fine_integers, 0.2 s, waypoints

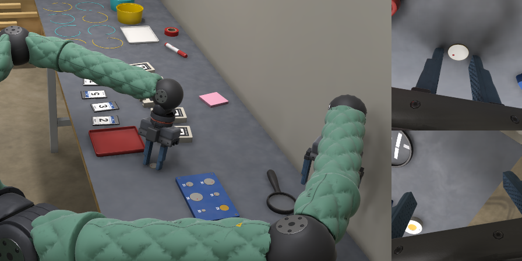R 644 -660 147, 0 0 -100, 0 -100 0, 110. L 630 -161 14, -26 0 -97, 0 -100 0, 33. Camera -557 -920 984, 76 40 -52, 51 -85 9
64438,-65997,14686,-31402,5,23,11000,63024,-16102,1425,31108,9,-4127,3328

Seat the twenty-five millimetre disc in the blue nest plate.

64456,-65971,14686,-31411,6,12,11000,63054,-16060,1278,31114,9,-4144,2132
